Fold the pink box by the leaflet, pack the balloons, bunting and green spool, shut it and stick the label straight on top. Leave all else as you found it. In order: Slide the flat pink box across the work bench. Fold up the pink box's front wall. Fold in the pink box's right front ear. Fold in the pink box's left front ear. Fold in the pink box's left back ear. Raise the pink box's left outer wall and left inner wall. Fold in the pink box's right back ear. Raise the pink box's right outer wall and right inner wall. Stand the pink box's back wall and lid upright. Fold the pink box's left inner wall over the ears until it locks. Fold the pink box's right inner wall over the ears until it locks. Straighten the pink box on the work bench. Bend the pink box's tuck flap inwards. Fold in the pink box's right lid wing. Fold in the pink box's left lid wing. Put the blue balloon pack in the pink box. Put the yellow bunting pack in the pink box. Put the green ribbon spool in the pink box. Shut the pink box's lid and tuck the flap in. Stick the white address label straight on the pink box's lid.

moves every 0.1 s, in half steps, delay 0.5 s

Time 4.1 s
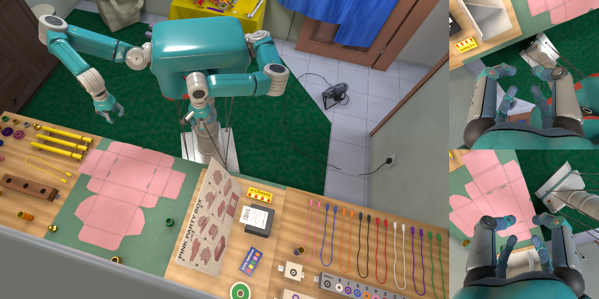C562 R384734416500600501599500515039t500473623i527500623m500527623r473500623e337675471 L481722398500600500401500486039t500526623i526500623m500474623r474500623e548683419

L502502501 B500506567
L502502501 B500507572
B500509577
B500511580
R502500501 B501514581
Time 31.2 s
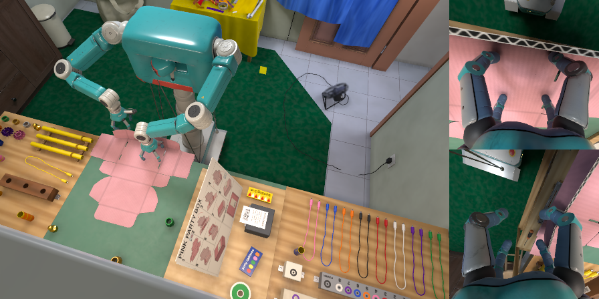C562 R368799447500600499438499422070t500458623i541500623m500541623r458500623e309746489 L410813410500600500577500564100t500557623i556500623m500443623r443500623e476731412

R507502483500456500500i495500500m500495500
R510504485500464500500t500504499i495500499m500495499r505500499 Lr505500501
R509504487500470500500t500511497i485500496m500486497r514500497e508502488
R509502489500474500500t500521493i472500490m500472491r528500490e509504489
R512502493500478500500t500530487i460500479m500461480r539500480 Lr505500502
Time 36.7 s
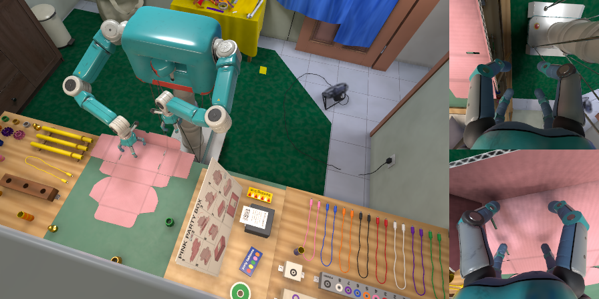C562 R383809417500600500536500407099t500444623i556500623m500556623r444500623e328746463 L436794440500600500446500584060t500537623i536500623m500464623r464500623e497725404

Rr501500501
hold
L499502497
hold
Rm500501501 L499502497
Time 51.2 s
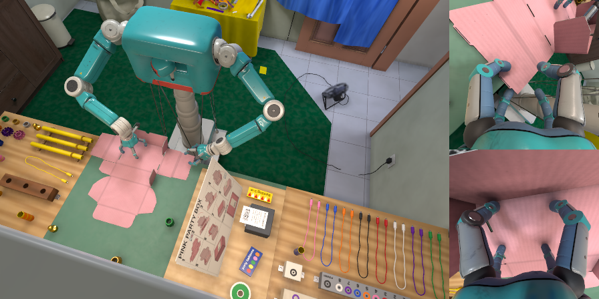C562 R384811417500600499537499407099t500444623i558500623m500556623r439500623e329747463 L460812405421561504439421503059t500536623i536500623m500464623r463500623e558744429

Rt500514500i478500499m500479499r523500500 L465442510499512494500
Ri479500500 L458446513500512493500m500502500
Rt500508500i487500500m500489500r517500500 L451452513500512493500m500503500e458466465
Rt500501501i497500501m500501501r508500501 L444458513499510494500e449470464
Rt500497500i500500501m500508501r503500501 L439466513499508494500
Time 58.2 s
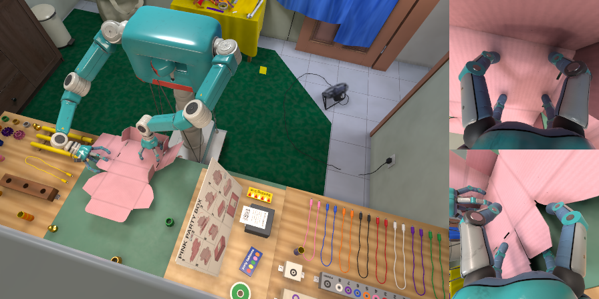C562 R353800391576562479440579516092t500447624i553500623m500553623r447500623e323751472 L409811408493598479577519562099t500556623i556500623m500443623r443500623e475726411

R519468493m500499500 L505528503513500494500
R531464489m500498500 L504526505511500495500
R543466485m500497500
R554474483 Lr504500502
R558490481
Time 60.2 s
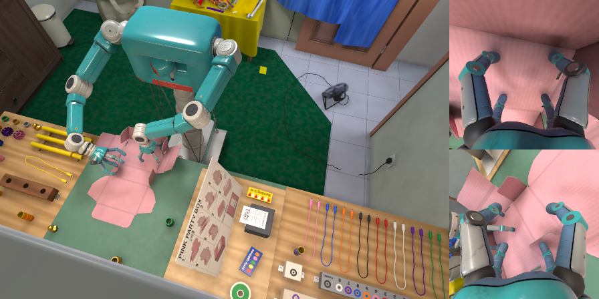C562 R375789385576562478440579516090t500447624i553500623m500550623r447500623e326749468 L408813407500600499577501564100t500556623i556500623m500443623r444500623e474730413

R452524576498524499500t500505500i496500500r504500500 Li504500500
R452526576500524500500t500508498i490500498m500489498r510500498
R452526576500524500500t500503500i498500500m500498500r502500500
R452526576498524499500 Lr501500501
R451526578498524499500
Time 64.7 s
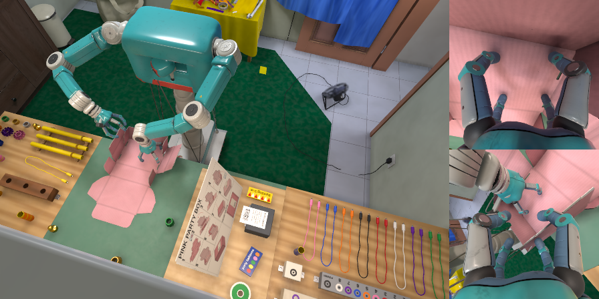C562 R377771422560577478427564526059t500463623i537500623m500536624r464500623e304737493 L408813408500600499577501564099t500556623i556500623m500443623r444500623e474730412

Lr498500501
hold
hold
R499504497 Lt500499500i508500500
hold
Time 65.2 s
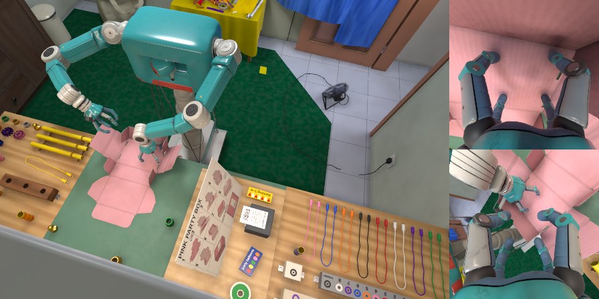C562 R372762422560577478428564526058t500463623i537500623m500535623r464500623e301732495 L408813407500600499577501564100t500556623i556500623m500443623r444500623e474730412

R499504497
hold
Lr497500501
R498504496499498502500t500505500i496500500m500496500r504500500
R490512479493486514500t500512500i488500500m500488500r512500500
R480522461489472528500t500512500i488500500r512500500
R477526451487464534500t500512500i488500500m500488500r512500500
R475526450487464534500t500506500i495500500m500495500r506500500
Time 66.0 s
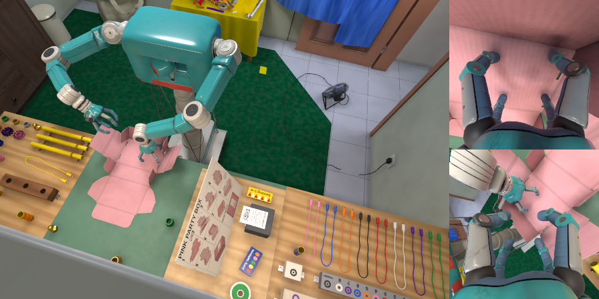C562 R372762422560577478428564526059t500463623i537500623m500536623r464500623e302732495 L408813407499600499577501564099t500556623i556500623m500443623r444500623e474730412

R477530451484466535500t500504500i495500500m500495500r505500500
R477536451484466535500t500503499i496500499m500496499r504500499
R479546452486466536500t500507497i489500496m500490496r511500496
R479558452487466534500t500502499i497500499m500498499r503500499 Li509500499r496500501
R480568454486466532500t500499501i500500501m500500501r499500501
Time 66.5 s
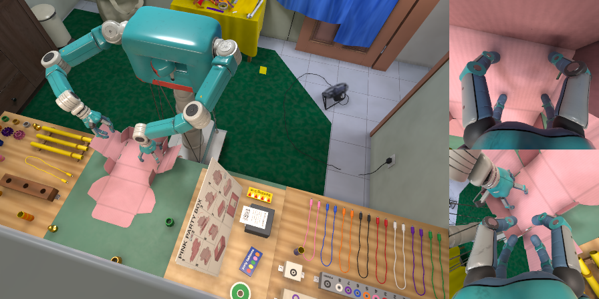C562 R367766413548586482413549504033t500477623i525500623m500524623r476500623e305732486 L408813407499600499577501564099t500556623i556500623m500443623r444500623e474730412

R482574457485468531500m500503502r496500502
R486574467488476526500
R491568477493484517500 Li507500499r497500500
R493562488496492509500
R498552496t500505500i496500500m500497500r504500500 Li506500499
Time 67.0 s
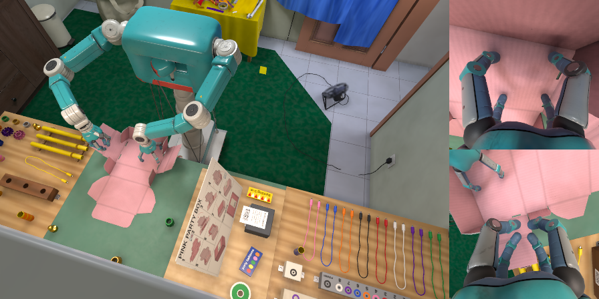C562 R361778400524595481407517469020t500483622i517500621m500517621r484500621e311731474 L408812408499600499577501564099t500556623i556500623m500443623r444500623e474730412

R500532500i495500500m500496500r505500500
Rt500506500i495500500m500496500r505500500 Lt500501500
Rt500506500i495500500m500495500r505500500 Li505500500
R500502500t500506500i495500500m500495500r505500500
Rt500506500i494500500m500495500r505500500 Li504500500
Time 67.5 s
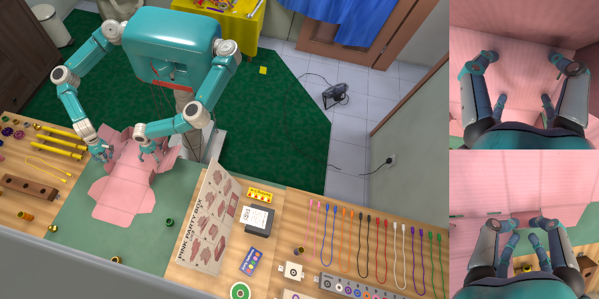C562 R358796393511597477412499453025t500480623i519500623m500519623r481500623e317737469 L408813408500600499577501563099t500556623i558500623m500443623r444500623e474730413

Rt500506500i494500500m500495500r506500500
Rt500506500i494500500m500495500r506500500
Rt500500499i494500499m500497500r501500499
Rt500502498i496500499m500498499r503500498 Li503500500
Rt500509495i491500494m500491495r511500494 Li503500500
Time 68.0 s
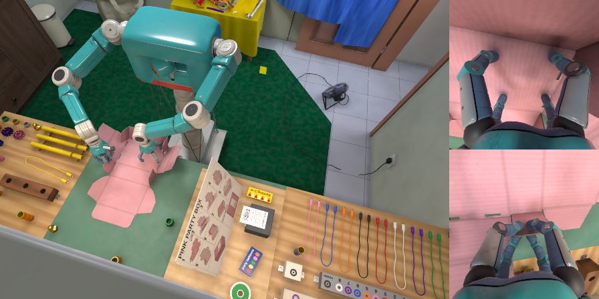C562 R358798393511597476412499453010t500490624i513500624m500513623r487500624e318739469 L408813408500600499577501563099t500556623i558500623m500443623r444500623e474730413

Rt500514493i484500490m500484490r519500490 Li503500501
Rt500517491i480500486m500479487r523500486 Li502500501
hold
Rm500481488r520500487
Li502500501
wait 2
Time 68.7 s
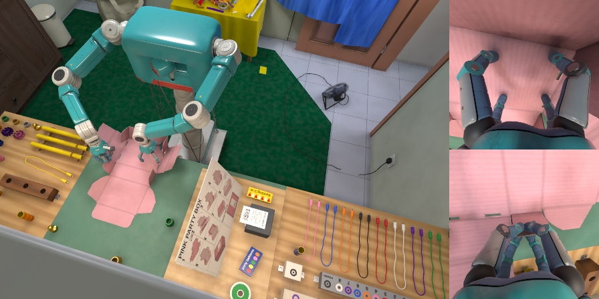C562 R358798393511597476412499453003t500493624i507500623m500509623r491500624e318739469 L408813408500600499577501563099t500556623i558500623m500443623r444500623e474730413

L507526504i501500501
Lr498500501
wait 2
R500500500
R506498509503498507500 Li501500501r499500501
R514494519507496514500
R496504495498502496500 L500502500500500500500
R490508486
L498504499i499500500
Lr501500500
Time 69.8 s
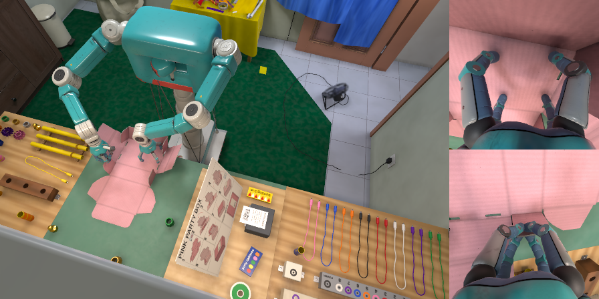C562 R358798393511597477412499453002t500493624i507500623m500509623r491500623e318739469 L408813408499600499577501563100t500556623i557500623m500443623r443500623e474730413

Li499500499
R501502503502500501500t500515490i481499487m500482489r520499487
R512498518507498512500 L502512504t500497500i497500500m500505500r504500500
R529494536513496523500 L506522506503500499500t500493501i491500501m500511501r510500501
R533496541514498526500 L507524507t500490500i487500501m500514500r514500501
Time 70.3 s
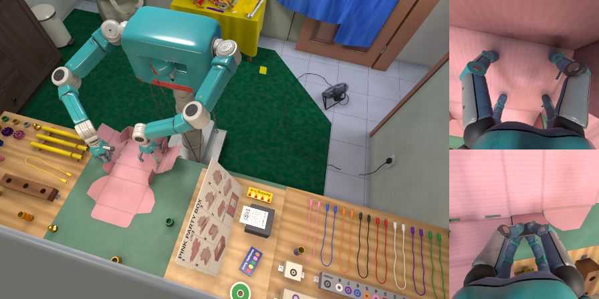C562 R358798393511596476412499453002t500493624i507500623m500509623r491500623e318739470 L408812407499600499578501563100t500557623i558500624m500443623r442500624e474730412

R526502534510502518500t500516490i481499488r519499488 Lt500492500i490500501m500509501r511500501
R522506529508504510500i481499487r519499488 Lt500496500i494500501m500504501r508500501
R520510528508504503500i481499487r518499488 Lt500501501i497500501m500499501r505500501
R519518529507504500500i481499488m500481488r518499488 Li499500501m500497501r504500501
R517526533507504497500i482499488r518499488 Lt500503500r503500500
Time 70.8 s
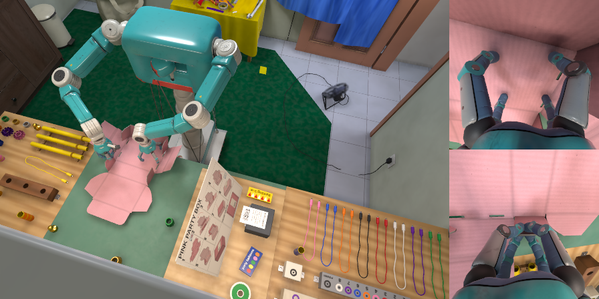C562 R361797398500598482413492452003t500493624i507500623m500509623r492500623e319737467 L408813408500600499578501563095t500555623i556500623m500447623r443500623e474730413

R517532533506502494500i482499488r518499489 Li500500501m500496501r502500501
R514542533507502493500i481500487r520500487 Lt500502500m500495500r501500501
R512550532508502491500 Li501500500
R510556528508502491500 Lt500503500r500500501
R505554518
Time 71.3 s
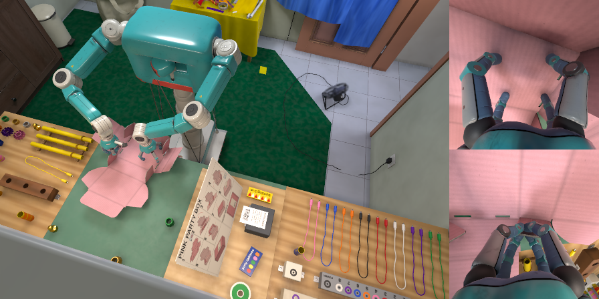C562 R364798404491599486411486457003t500493624i507500623m500510623r492500623e321737465 L408813408500600499578501563088t500552624i553500623m500451623r445500623e474730413

L506526502501498498500m500497500
hold
hold
hold
R495532497 Li502500500
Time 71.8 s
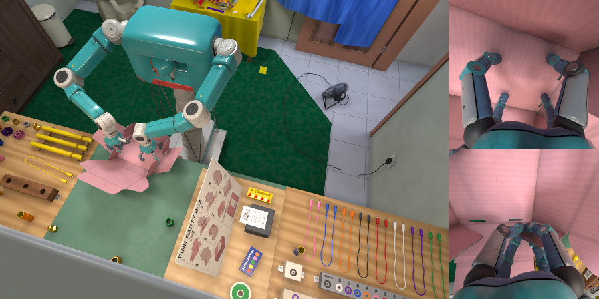C562 R367801411494599489409490460005t500492624i506500622m500511623r493500622e320740468 L408813408499600499578501563091t500552623i553500623m500448623r445500623e474730413

R498532503
R502534511
R505544515
R505548515
R503540507
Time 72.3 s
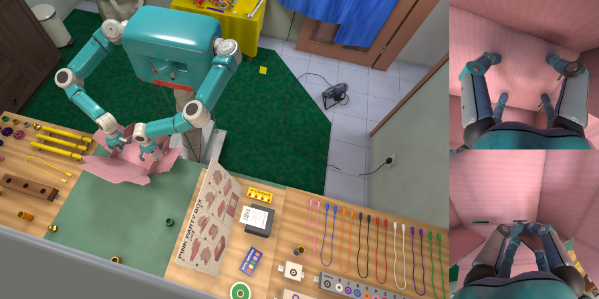C562 R368802412495599490409491460005t500492624i506500622m500511623r493500622e320741468 L408813408500600499578501563092t500552623i553500623m500447623r445500623e474730413

hold
hold
hold
hold
L503520502
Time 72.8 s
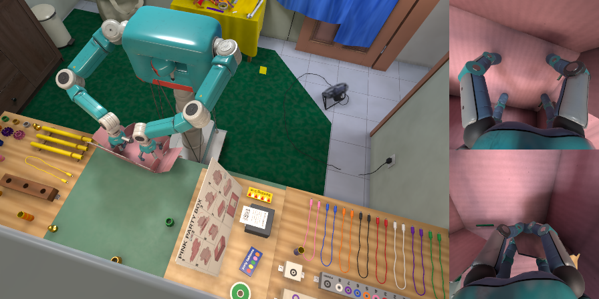C562 R369807416495599490409491459005t500493624i506500621m500511623r493500623e320743470 L408813408500600499578501563092t500552623i553500622m500447623r445500623e474730413

L503496502
L502466504
L502430504t500502500i502500501m500498500r499500500
L504412508m500498500
L510410507502496501500
L515418503505492503500i499500500
L527434496507482507500
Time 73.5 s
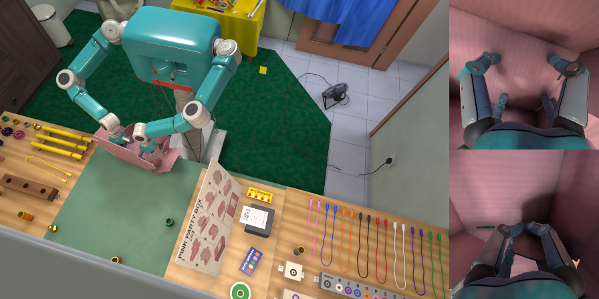C562 R369808415495599490409491459004t500493624i506500621m500510622r492500623e320744470 L409812409500600499578500563095t500554623i554500623m500446623r445500623e474730412

L537450491512472510500
L544460488516464513500
L548466486517460514500
L549472487518458517500
L551480488518458517500
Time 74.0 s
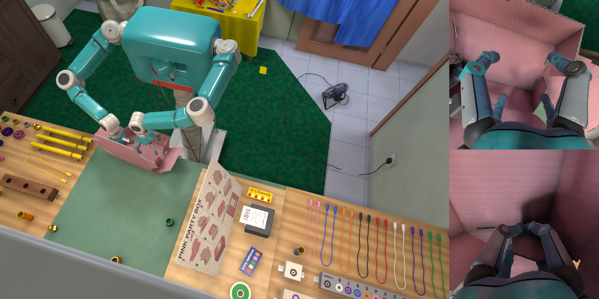C562 R369808415495599490409492459004t500493624i506500621m500510622r492500623e320744470 L411790410499600501575501566099t500556623i556500624m500444623r444500623e480716407

L551488488518458517500
L553496489518458517500
L553504492519458515500
L553512492519458515500
L552520494518458517500
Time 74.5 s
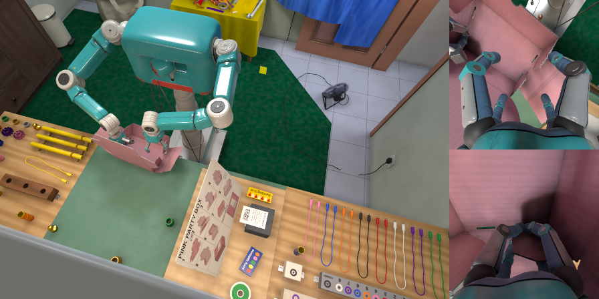C562 R369808415495599490409492459004t500493624i506500621m500510622r492500623e320744470 L422779407484598511550498587099t500556623i555500623m500444623r444500623e501712402

L555528496518458517500
L555530496516458515500
L554530497516458515500
L554530497518458517500
L554532497518458517500
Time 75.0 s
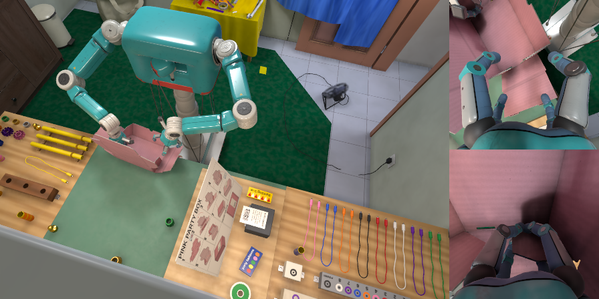C562 R369808415495599490409492459004t500493624i506500621m500510622r492500623e320744470 L436777405463591517513487598099t500556623i555500623m500444623r444500623e526715404

L555532496518458517500
L553532496516460515500
L549532499516460515500e547506541
L538534501515464514500e536506533
L516536505511474509500
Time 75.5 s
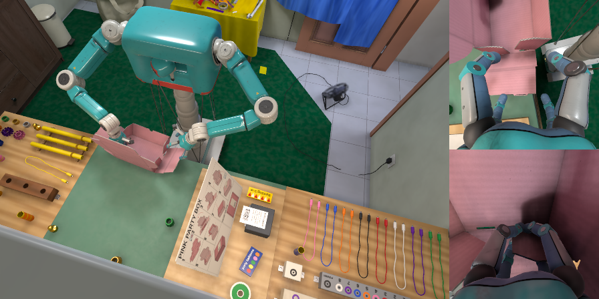C562 R369808415495599490409492459004t500493624i506500621m500510622r492500623e320744470 L450784404444582512477471593099t500556623i555500623m500444623r444500623e548721413

L492540512506486506500
Ri482499489m500481489 L471544515503494502500
L463542516
L473526511
hold
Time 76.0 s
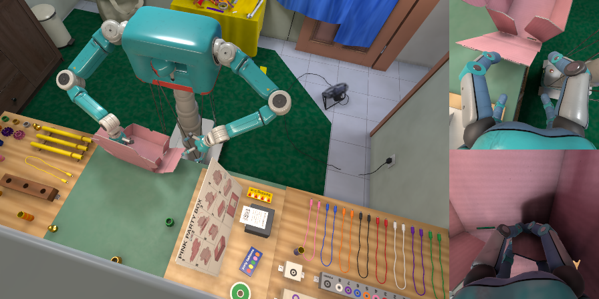C562 R369808415495599490409492459004t500493624i506500621m500510622r492500623e320744470 L463792403430571499451453573099t500556623i555500623m500444623r444500623e563724425

hold
L500502500
Rt500518488i479499485m500478486r524499482 L496500502499498502500
Rt500524482i471499476m500470478r531499473 L480492513501496503500
Rt500525481i470499475m500469476r532499472 L461482522499492504500
